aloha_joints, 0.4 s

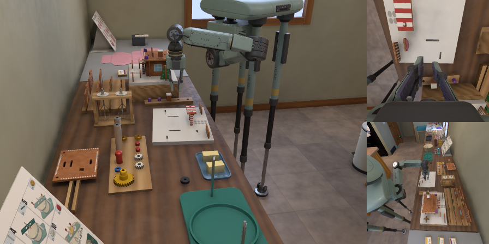R joints -79 108 70 119 64 98 79, 597 100 144, 0 1 -100, 83 -56 -1, 21. Torso joints 602. Base. Camera 1472 1233 678, -56 -69 -45, -78 63 1
[-1.379, 1.892, 1.217, 2.072, 1.124, 1.715, 1.381, 0.18, 0.602, 0.000, 0.000, 0.000]

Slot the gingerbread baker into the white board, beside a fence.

[-1.104, 1.975, 1.255, 1.944, 1.085, 1.692, 1.215, 0.17, 0.602, 0.000, 0.000, 0.000]
